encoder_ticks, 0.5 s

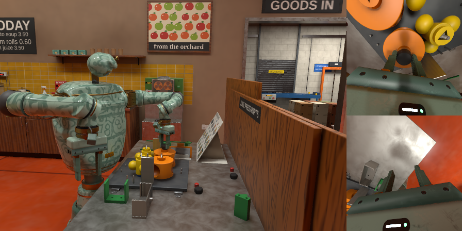R joints 113 56 -108 80 -115 109 2, 521 -405 1099, 0 -1 -100, -25 -97 1, 54. L joints 96 57 -98 131 -126 101 -58, 356 217 1013, 0 0 -100, -98 18 0, 38. Torso joints 374. Base. Camera 1160 -867 1418, -56 81 -17, 82 57 2
3338,2687,824,2960,736,3288,2072,54,3143,2691,931,3534,617,3198,1393,38,374,0,0,2048

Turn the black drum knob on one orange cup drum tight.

3329,2686,825,2958,737,3281,2075,54,3223,2680,829,3527,666,3128,712,0,378,0,0,2048
